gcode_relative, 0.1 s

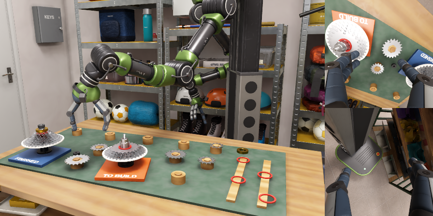R 92 -142 844, -4 56 -82, 63 65 42, 126, tips 0 -75 146, 12 74 147, -12 74 147. L 613 596 1058, -2 0 -100, 100 -6 -2, 87, tips 0 53 146, 12 -52 147, -12 -52 147. Base. Camera 428 1541 1352, -6 -97 -24, -100 7 -2

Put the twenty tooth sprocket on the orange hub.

T2 G91 G1 X11.8 Y-1.3 Z-17.9 A-0.1 B-0.1 C0.2 S88.1
